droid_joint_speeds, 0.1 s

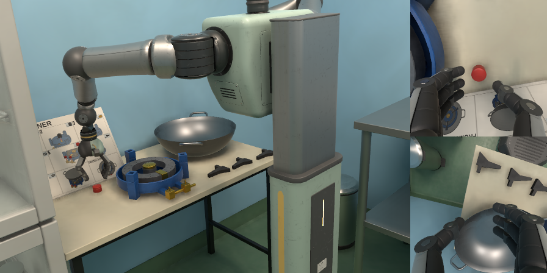R joints 124 59 -133 113 -72 10 29, 474 -361 238, 0 0 -100, -34 94 0, 48, tips 0 -33 145, 23 32 146, 0 32 146, -23 32 146. L joints 90 33 -125 69 -57 11 23, 612 316 68, 0 0 -100, 28 96 1, 47, tips 0 33 145, 23 -32 146, 0 -32 146, -23 -32 147. Torso joints 742. Base. Camera -767 910 684, 73 -61 -32, -66 -75 -7

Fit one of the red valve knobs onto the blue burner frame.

[0.00, 0.00, 0.00, 0.00, 0.00, 0.00, 0.00, 0.62, 0.000, 0.000, 0.000, 0.000, 0.000, 0.000, 0.000, 0.000, 0.000, 0.000, 0.000, 0.000, -0.06, -0.03, 0.00, -0.07, 0.04, 0.00, -0.01, 0.62, 0.000, 0.000, 0.000, 0.000, 0.000, 0.000, 0.000, 0.000, 0.000, 0.000, 0.000, 0.000, -0.001, 0.000, 0.000, 0.00]
